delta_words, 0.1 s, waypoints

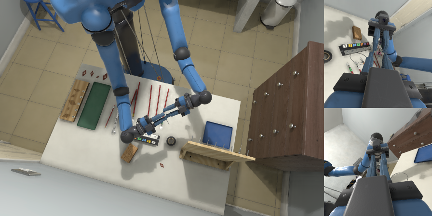R 9 1022 266, 87 -12 47, 45 57 -69, 15. L 27 1043 294, -89 36 -28, -44 -58 68, 28. Base. Camera 2101, 0 96 29, 100 0 0

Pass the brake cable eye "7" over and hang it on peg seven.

R right 0 close 6 L left 8 down 3 near 2 tipaway 0 close 19 B500500500
